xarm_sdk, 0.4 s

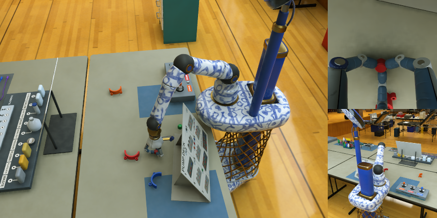R 487 227 805, 0 0 -100, 51 86 0, 16, tips 0 -19 131, 13 7 131, -13 7 131. Base. Camera 533 1178 2166, -7 -68 -73, -99 12 -1
arm.set_servo_cartesian([487.3, 227.1, 805.0, 179.9, -0.1, 149.2])
arm.set_gripper_position(98)
arm.move_thumb(0.0, -19.3, 131.0)
arm.move_index(13.2, 6.9, 131.4)
arm.move_middle(-12.5, 7.1, 131.1)
base.move(0.0, 0.0, 0.0)

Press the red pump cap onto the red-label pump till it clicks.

arm.set_servo_cartesian([479.4, 206.9, 831.8, 179.9, -0.1, 149.2])
arm.set_gripper_position(10)
arm.move_thumb(0.0, -11.8, 127.0)
arm.move_index(1.4, 0.5, 122.6)
arm.move_middle(-0.9, 0.0, 123.2)
base.move(0.0, 0.2, 0.0)
